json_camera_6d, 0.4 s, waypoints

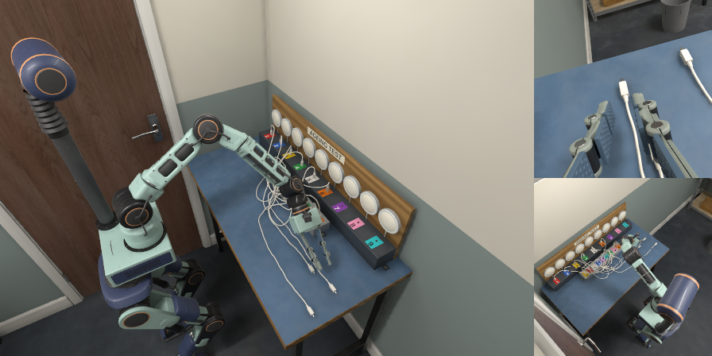R 192 290 1099, 38 92 -9, -89 33 -33, 24. Base. Camera 1024, -4 -75 -66
{"arm": {"position": [0.192, 0.290, 1.099], "rotation": [0.272, -0.199, -0.941, -0.886, 0.331, -0.326], "gripper": 0.024}, "base": [0.000, 0.000, 0.000]}

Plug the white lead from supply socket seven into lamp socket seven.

{"arm": {"position": [0.198, 0.303, 1.097], "rotation": [0.270, -0.198, -0.942, -0.885, 0.334, -0.324], "gripper": 0.018}, "base": [0.000, 0.000, 0.000]}
